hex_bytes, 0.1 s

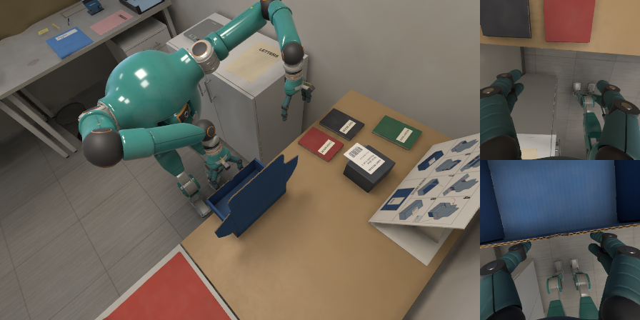R -156 831 464, 20 94 -26, -80 1 -60, 92, tips 0 -55 145, 12 54 147, -12 54 147. L 118 767 733, 7 99 -9, -72 -1 -69, 117, tips 0 68 146, 12 -66 147, -12 -66 147. Base. Camera 1678, -12 83 54, 99 14 0

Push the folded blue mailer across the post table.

8087FB8098008008004538008008008008008008008008007A46BA8017FE7B07FD115800800800800800800800800800800800800
